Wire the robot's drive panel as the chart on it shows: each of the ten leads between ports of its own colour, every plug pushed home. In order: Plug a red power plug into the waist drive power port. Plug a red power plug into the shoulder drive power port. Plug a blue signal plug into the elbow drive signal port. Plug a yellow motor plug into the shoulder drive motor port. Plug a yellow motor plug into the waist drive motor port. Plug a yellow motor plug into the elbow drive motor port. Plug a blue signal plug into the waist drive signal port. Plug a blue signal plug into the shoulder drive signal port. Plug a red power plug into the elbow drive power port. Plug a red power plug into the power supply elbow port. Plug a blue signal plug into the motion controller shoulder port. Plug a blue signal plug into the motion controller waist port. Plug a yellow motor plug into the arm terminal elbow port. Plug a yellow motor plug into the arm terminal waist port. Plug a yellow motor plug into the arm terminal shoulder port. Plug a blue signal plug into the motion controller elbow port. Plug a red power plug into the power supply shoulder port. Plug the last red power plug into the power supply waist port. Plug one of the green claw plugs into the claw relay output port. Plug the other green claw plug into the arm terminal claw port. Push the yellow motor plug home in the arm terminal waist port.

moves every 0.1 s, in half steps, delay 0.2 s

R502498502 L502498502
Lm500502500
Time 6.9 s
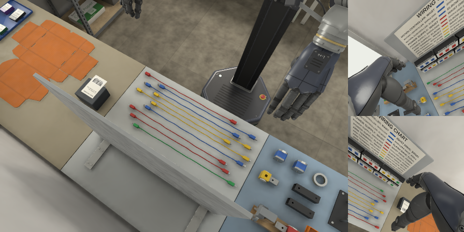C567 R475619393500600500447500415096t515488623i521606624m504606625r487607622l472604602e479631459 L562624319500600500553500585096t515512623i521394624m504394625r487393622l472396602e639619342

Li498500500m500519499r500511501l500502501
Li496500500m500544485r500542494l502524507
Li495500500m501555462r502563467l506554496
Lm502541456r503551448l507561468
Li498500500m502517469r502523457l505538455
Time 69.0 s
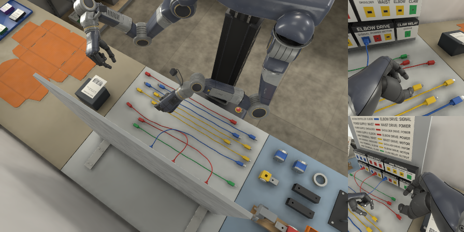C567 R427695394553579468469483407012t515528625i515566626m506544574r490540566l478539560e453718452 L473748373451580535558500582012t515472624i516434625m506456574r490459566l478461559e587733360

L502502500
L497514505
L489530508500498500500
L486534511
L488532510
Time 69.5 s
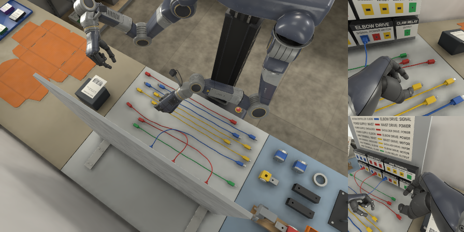C567 R427695394553579468469483407012t515528625i515566626m506544574r490540566l478539560e453718452 L471752374451580534557500582012t515472624i516434625m506456574r490459566l478461559e586733361

L491526508
L495520507
L497514505500498500500
L496510503
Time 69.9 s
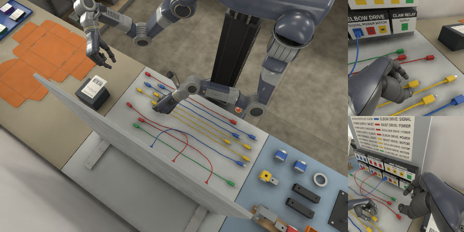C567 R427695394553579468468483407012t515528625i515566626m506544574r490540566l478539560e453718452 L469758376451580534557500582012t515472624i516434625m506456574r490459566l478461559e585733362

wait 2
L502502502
Lt500496500i500504500
hold
Lt500496500i500504500
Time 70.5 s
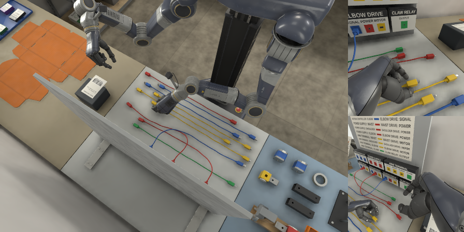C567 R427695394553579468469483407012t515528625i515566626m506544574r490540566l478539560e453718452 L468759376451580534556500583012t515472624i516434625m506456574r490459566l478461559e584733362

Lt500496500i500505500
Li500505500
L502498500t499496500i500505500
Lt500499499i501502499
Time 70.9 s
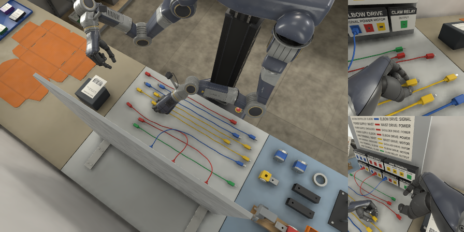C567 R427695394553579468468483407012t515528625i515566626m506544574r490540566l478539560e453718452 L468760376451580534556500583004t515467624i516440626m506456574r490459566l478461559e584733362

Lt500493497i501507497m500500499r500500499l501500499
Lt501487495i502512495m500500497r500500497l501500497
Lt501491497i501509497
L502496500t501494499i501506499m500500497r500500497l501500497
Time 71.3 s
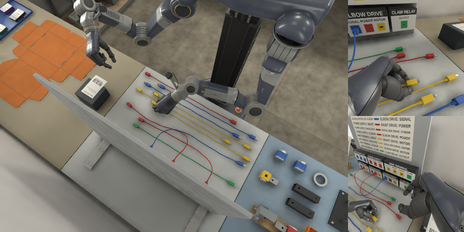C567 R427695394553579468468483407012t515528625i515566626m506544574r490540566l478539560e453718452 L468760376451580534556500583003t515466624i516441625m506456574r490459565l479461559e584733362

L502490500m500500497r500500497l500500498
L502478502i501506498m500500497l500500498
L502466502m500500497r500500497l500500498e491494483
L502468502e491492483
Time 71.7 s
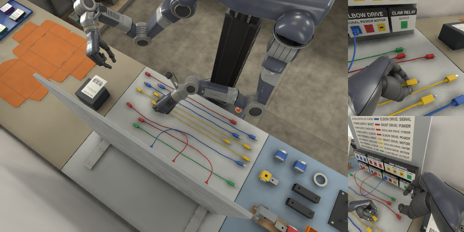C567 R427695394553579468469483407012t515528625i515566626m506544574r490540566l478539560e453718452 L468758376451580534556500583003t515466624i516441626m506456570r490460561l479461555e583733362

Lt501493498m500500497r500499497l500499498e495496493
L502496500
Lm500500497
Lm500499498r499499499l500499499
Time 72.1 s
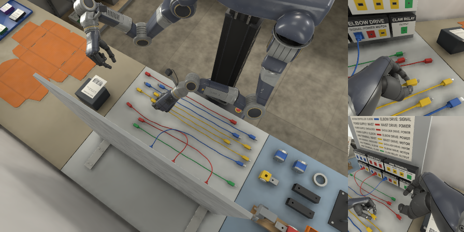C567 R427695394553579468469483407012t515528625i515566626m506544574r490540566l478539560e453718452 L468754376451580534556500583003t515466624i516441625m506456566r490459558l479460553e582732360

hold
L504494499502498502500
L508468488511492504500
L512442475523484504500
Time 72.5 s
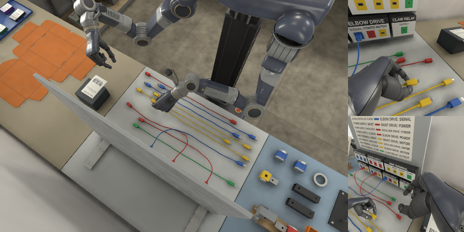C567 R427695394553579468469483407012t515528625i515566626m506544574r490540566l478539560e453718452 L468752376450579535555499583003t515466624i516441625m506455564r490458557l478459552e582732360

L515442461534476506500
L519454450540472509500
L522462445542470508500e519504505
L524466445542470508500
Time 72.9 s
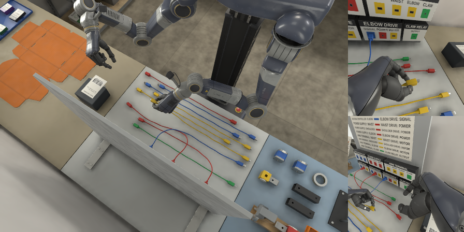C567 R427695394553579468469483407012t515528625i515566626m506544574r490540566l478539560e453718452 L471740367438565543539478589003t515466624i516441625m506455564r490458557l478459552e585733361

L522468443542470508500
L522468445542470508500
L522470445542470506500
L523472447542470506500
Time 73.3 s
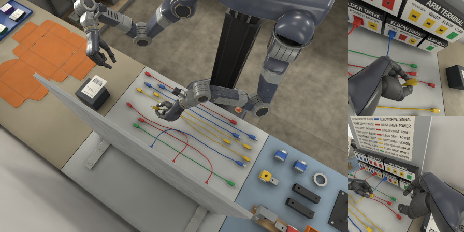C567 R427695394553579468469483407012t515528625i515566626m506544574r490540566l478539560e453718452 L475733356425548546523454586003t516466624i516441625m506455564r490458557l478459552e588734363

L523482449542470508500
L523494451542470508500
L526508453542468508500
L526518456542468508500
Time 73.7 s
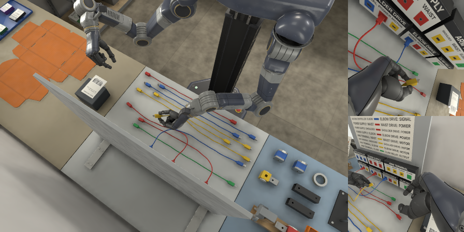C567 R427695394553579468469483407012t515528625i515566626m506544574r490540566l478539560e453718452 L479729344413529540508429570003t516466624i516441625m506455564r490458557l478459552e590735365

L525522459542470508500
L525522459542470508500
L525518459542470508500
L525516461542470508500
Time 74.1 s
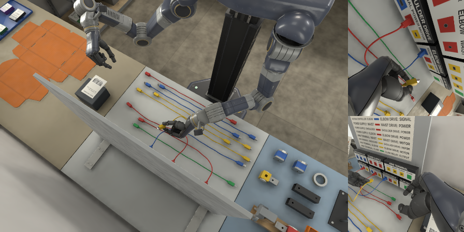C567 R427695394553579468469483407012t515528625i515566626m506544574r490540566l478539560e453718452 L484733333404512524499410543003t516466624i516441625m506455564r490458557l478459552e592737371

L525514459540470509500
L523518457540470507500
L509528450536474506500
L496536444527480505500
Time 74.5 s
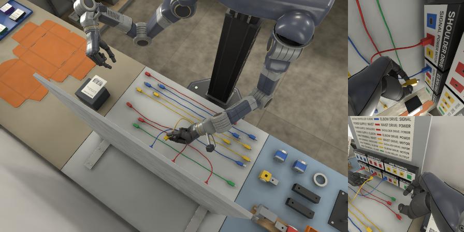C567 R427695394553579468469483407012t515528625i515566626m506544574r490540566l478539560e453718452 L489736323400502503499401512003t516466624i516441625m506455564r490458557l478459552e593737374

L487534450517488503500
L484528460t500492497i501509497m500500499r500499499e495490464
L487520472502498502500t500493498i501507498
L492514481
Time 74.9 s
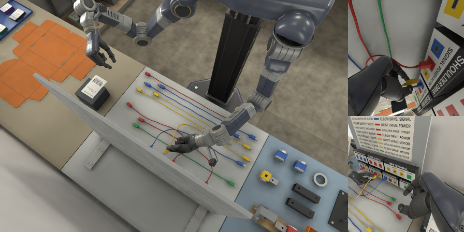C567 R427695394553579468468483407012t515528625i515566626m506544574r490540566l478539560e453718452 L486744312400499493501400498003t515466624i516441625m506455564r490458557l478459552e591736367

L497506492
hold
L502498500
hold
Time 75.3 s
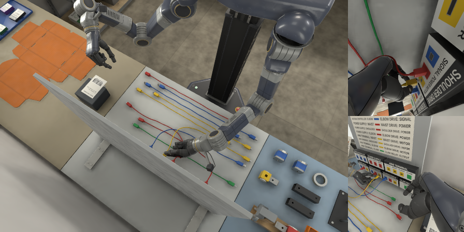C567 R427695394553579468469483407012t515528625i515566626m506544574r490540566l478539560e453718452 L484746309400499492501400497003t515466624i516441625m506455563r490457556l478459551e591735365

hold
L502498498
L499498496500498498500
L499498496
L499498496500498500500
L499500496500498500500
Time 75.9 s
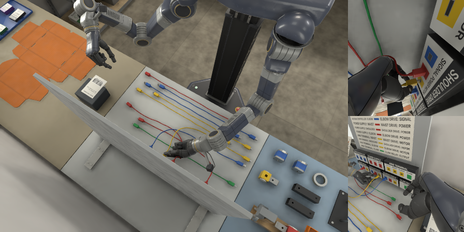C567 R427695394553579468468483407012t515528625i515566626m506544574r490540566l478539560e453718452 L484746308400500491500400497003t515466624i516441625m506455563r490457556l478459551e590735364

L499498496
L497496494
L497496494t501492498i501509497
Lt502490497i502511496
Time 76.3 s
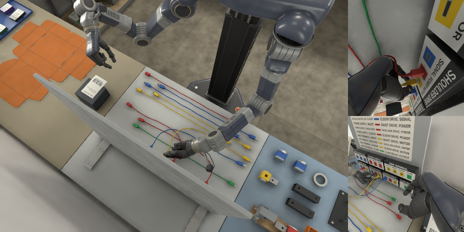C567 R427695394553579468469483407012t515528625i515566626m506544574r490540566l478539560e453718452 L483746307400500491500400497003t514466624i516441625m506455563r490457556l478459551e590734364

Lt502489497i502512496l500499500
L501496496t502487496i502514495
Lt503485495i503515494
Lt503481493i503520492
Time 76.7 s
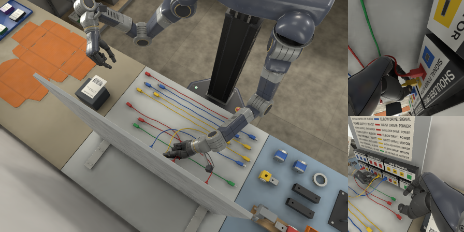C567 R427695394553579468469483407012t515528625i515566626m506544574r490540566l478539560e453718452 L483746307400500491500400497002t514465624i516441625m506455563r490457556l478458551e590734363

L499494494t505471487i506529485
L496490491t505469485i506531483
L495490487t505469485
L495490485i506532483
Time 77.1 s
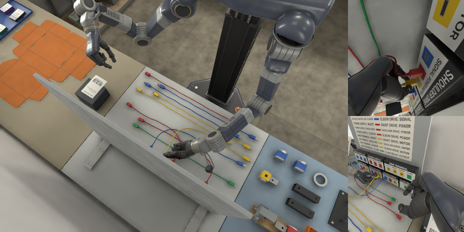C567 R427695394553579468469483407012t515528625i515566626m506544574r490540566l478539560e453718452 L483745307400501491500400497001t514464623i516442625m506455563r490457556l478458551e589734362

L495488483i506533483
L494486481
L492486479
L492486479
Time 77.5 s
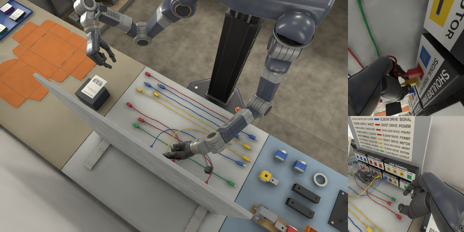C567 R427695394553579468469483407012t515528625i515566626m506544574r490540566l478539560e453718452 L482745306400501491499400496000t513463623i516441625m506455563r490457556l478458551e589733361

hold
L493486485
hold
hold
R531510480502502500500e515512516 L497494492
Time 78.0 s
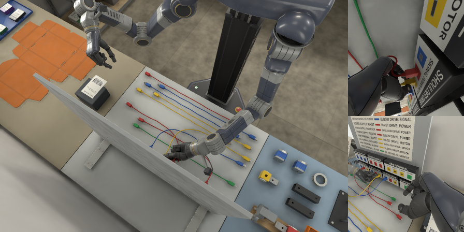C567 R427695394553579468469483407012t515528625i515566626m506544574r490540566l478539560e453718452 L482745305400502492499400496000t512462622i516440626m507455563r490457556l478458551e588733360

R562522460502504500500e532524531 L500498498t507471486
R584530448502504500500e542530529 L500502500t505479491i505526488m500500502r500501502l501501501
R597534439504506497500e550536505 L500502500t503496499i501508497m500500504r500503504l501501503
R600536437504506497500e556540484 L500502500t502508502i499495500m500503508r500502508l501502504
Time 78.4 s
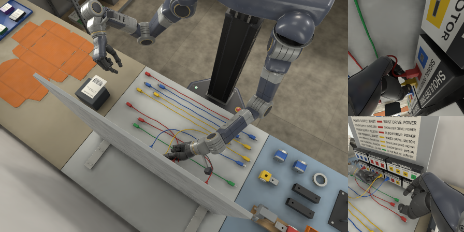C567 R441701385552579468466485407012t515528625i515566626m506544574r490540566l478539560e459722456 L482745305400500491500400497000t513463623i516441625m507455564r490458557l478459552e589734361

R600536437504506497500e558538475 L500500500t502509501i499493500m500501508r500501507l501502506
R600534437504506497500e558536475 L502500500500500500500t502509501i499492500
R600534437502506500500 L511498502t500504500m500500502r500500502l500501504
R599534439502506500500 L528488507i500497500m500500502r500500501l500500502
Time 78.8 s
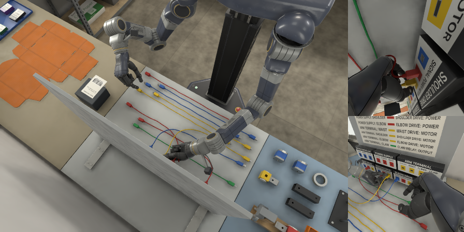C567 R463709370552579468461489408012t515528625i515566626m506544574r490540566l478539560e472731452 L482746305400500491500400497013t515473624i515434625m507456573r490460565l479461558e589734361

R599534439504506499500 L547478510t500499500
R600534437504506499500 L570466514496502501500t500499500
R600534437504508497500 L590460516492506499500
R599536439504508497500 L597462508481514497500i500501500
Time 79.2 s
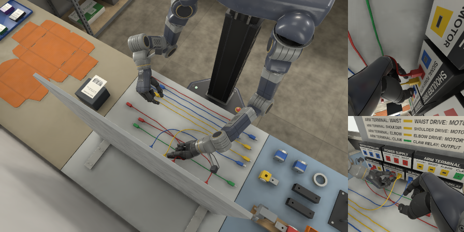C567 R482716357552579468458491410012t515528625i515566626m506544574r490540566l478539560e484736447 L492741307400500491500400498013t515473624i515432625m507456574r490460566l479461560e592736368

R597536439504506499500 L595466499467522498500i500502500
R599536439504506499500 L582472491459528497500i500502500
R599536441502508500500 L566476486457530496500i500502500
R602538448502508498500 L560474483455532496500
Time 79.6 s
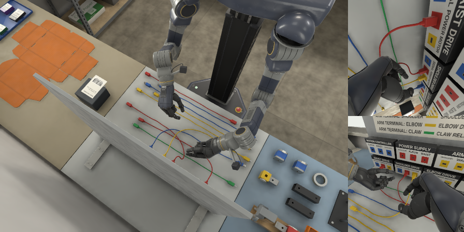C567 R504724344552580469453495412012t515528625i515566626m506544574r490540566l478539560e488737442 L513734308400502505499402520013t515472624i515433625m507456574r490460566l479461560e596737375

R608536460504506497500 L560470483455532498500
R613536471504506499500e484490448 L560466485457530498500
R610540482502506500500e494490448 L560464485457530496500e521492472
R597548488502506498500 L561462487455530496500e525490469
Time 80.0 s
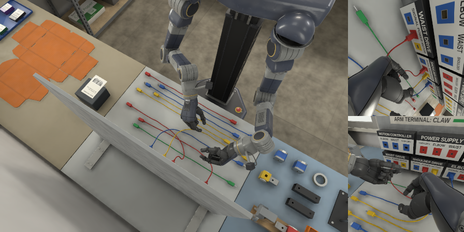C567 R528732334551580468449498414012t515528625i515566626m506544574r490540566l478539560e485735433 L526728304404510526505414551012t515472624i515434625m507456574r490460566l479461560e598737372

R578556492502504498500 L561460487457530496500
R550558495 L559460487457530496500
R528550497 L559460487457530496500
R510528500 L557460489457530498500
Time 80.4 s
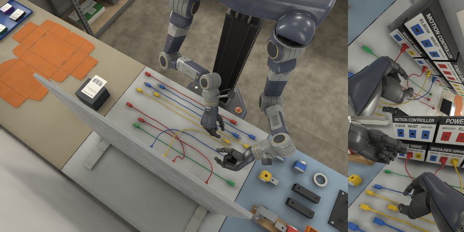C567 R546744332551580468447500415012t515528625i515566626m506544574r490540566l478539560e488735427 L540720301413525542517436575012t515472624i515434625m507456574r490460566l479461560e603734365

L557460489455530498500
L557460487455530496500
L557458487457530496500
L557458489457530496500
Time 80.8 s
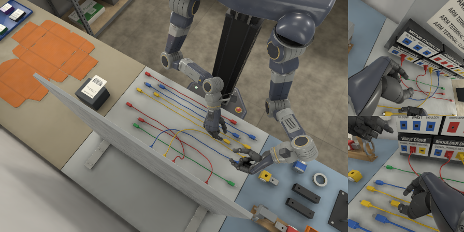C567 R547748332551580468447500415012t515528625i515566626m506544574r490540566l478539560e489735428 L554712299424543549534463586012t515472624i515434625m507456574r490460566l479461560e609730357

L559460491457530496500
L557460491457530498500e542470472
L557460491457530498500e555464478
R500498502 L556462494459528497500e560460485
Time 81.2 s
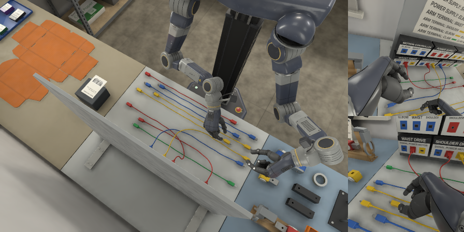C567 R547748332551580468447500415012t515528625i515566626m506544574r490540566l478539560e489735428 L569703295438564546556494583012t515472624i515434625m507456574r490460566l479461560e617724350

L552464494461526497500e559458489
L544468496465522496500e551462492
L534474496473518497500e540470497
L518486499486510499500e522482498
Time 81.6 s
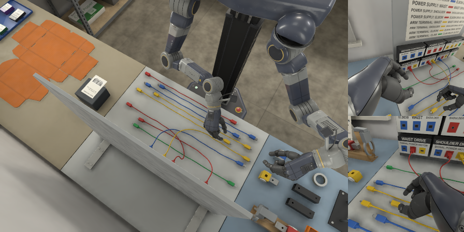C567 R548748331551580468447500415012t515528625i515566626m506544574r490540566l478539560e489735428 L579697294447576538569513571012t515472624i515434625m507456574r490460566l479461560e630715347

hold
L500498502
hold
hold
hold
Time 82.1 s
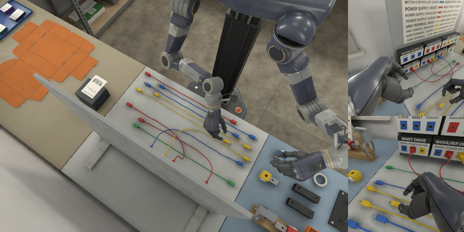C567 R547748331551580468447500415012t515528625i515566626m506544574r490540566l478539560e489735428 L582696293450579535572517567012t515472624i515434625m507456574r490460566l479461560e632712347

R496500503 L497498505
hold
hold
R498498502
hold
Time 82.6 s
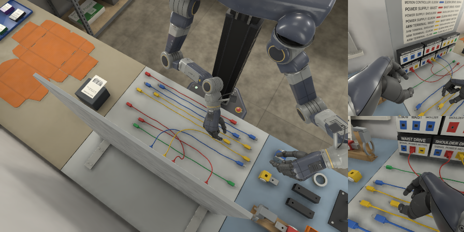C567 R547748332551580468447500415012t515528625i515566626m506544574r490540566l478539560e489735429 L582696293450579535572517567012t515472624i515434625m507456574r490460566l479461560e632713347

hold
R506516499500502500500
R513534494
R517536493
R513532494500502500500
R509526496
